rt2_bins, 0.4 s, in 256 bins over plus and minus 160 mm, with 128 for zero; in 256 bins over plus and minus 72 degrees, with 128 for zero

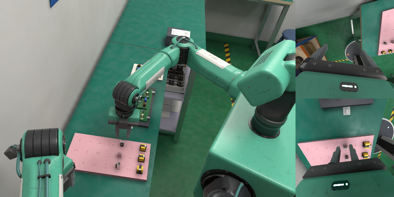R 488 -25 69, 0 -1 -100, -88 -47 0, 29. L 439 377 223, 0 0 -100, 0 -100 0, 110. Camera 109 632 915, 31 -69 -65, -86 -49 11

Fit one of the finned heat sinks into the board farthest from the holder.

0 125 134 123 128 128 124 187 128 128 128 128 128 128 0
